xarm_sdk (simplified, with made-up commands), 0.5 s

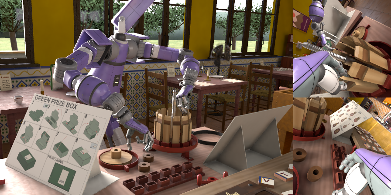R 500 -384 135, 0 0 -100, 77 64 0, 55, tips 15 12 124, 24 81 125, 6 82 126, -10 40 66. L 492 42 205, 40 -12 -91, 16 99 -6, 2, tips 13 -38 124, 27 -53 124, 7 -56 126, -10 -36 60. Base. Camera 1192 -1328 616, -56 80 -22, 82 58 3
right.set_servo_cartesian([500.4, -383.6, 134.8, -180.0, -0.1, 129.8])
right.set_gripper_position(486)
right.move_thumb(15.2, 11.8, 124.4)
right.move_index(24.1, 81.4, 125.1)
right.move_middle(6.0, 82.0, 125.6)
right.move_ring(-9.8, 39.8, 65.9)
left.set_servo_cartesian([491.7, 42.4, 205.4, -176.1, 24.2, 172.4])
left.set_gripper_position(15)
left.move_thumb(13.0, -37.7, 123.9)
left.move_index(26.9, -52.6, 124.2)
left.move_middle(6.7, -56.1, 125.7)
left.move_ring(-10.3, -36.2, 60.0)
base.move(0.0, 0.0, 0.0)

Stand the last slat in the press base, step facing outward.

right.set_servo_cartesian([500.5, -383.6, 134.8, -180.0, -0.1, 129.8])
right.set_gripper_position(487)
right.move_thumb(15.3, 11.2, 124.3)
right.move_index(24.1, 81.5, 125.1)
right.move_middle(6.0, 82.1, 125.6)
right.move_ring(-9.8, 39.4, 65.2)
left.set_servo_cartesian([491.8, 42.9, 188.3, -176.2, 24.3, 172.4])
left.set_gripper_position(0)
left.move_thumb(21.2, -78.2, 100.5)
left.move_index(19.0, -35.7, 115.5)
left.move_middle(4.4, -34.6, 113.4)
left.move_ring(-10.3, -36.1, 60.0)
